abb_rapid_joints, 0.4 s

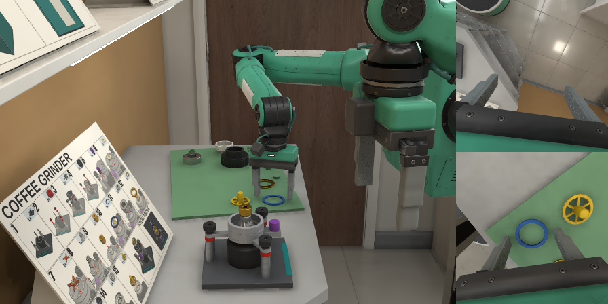R joints 90 37 -98 128 -96 84 28, 413 -103 911, 0 0 -100, 90 -44 0, 73. L joints 166 80 -137 99 -74 115 -162, 430 559 1201, 0 0 -100, 0 100 0, 110. Torso joints 607. Camera 674 1087 1457, -12 -93 -34, -99 13 -3
T_ROB_R: MoveAbsJ [89.6,36.5,-98.0,128.3,-95.6,83.9,28.5], vmax, fine, tool0;
T_ROB_R: g_MoveTo 72.8;
T_ROB_L: MoveAbsJ [165.8,79.7,-137.3,99.5,-74.4,115.5,-162.0], vmax, fine, tool0;
T_ROB_L: g_MoveTo 110.0;
Set_torso [607.4];

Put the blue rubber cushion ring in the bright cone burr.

T_ROB_R: MoveAbsJ [88.7,36.5,-98.6,128.3,-96.9,83.3,28.6], vmax, fine, tool0;
T_ROB_L: MoveAbsJ [165.8,79.7,-137.2,99.4,-74.4,115.6,-162.0], vmax, fine, tool0;
